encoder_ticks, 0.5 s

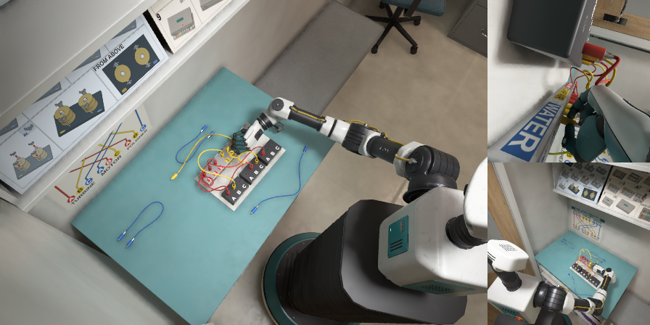R joints 17 36 69 102 -62 -153, 557 -352 52, 89 13 -43, -14 99 2, 0, tips 15 37 106, 18 58 109, 7 45 63, -10 43 56, -22 41 51. Torso joints 446. Base. Camera 442 261 1272, 4 -41 -91, -98 -20 5
2244,2457,2832,3207,1340,312,0,15,37,106,18,58,109,7,45,63,-10,43,56,-22,41,51,446,0,0,2048

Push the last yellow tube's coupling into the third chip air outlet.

2207,2483,2892,3218,1359,344,15,18,25,108,17,69,107,7,44,74,-10,41,63,-21,39,57,446,0,0,2048
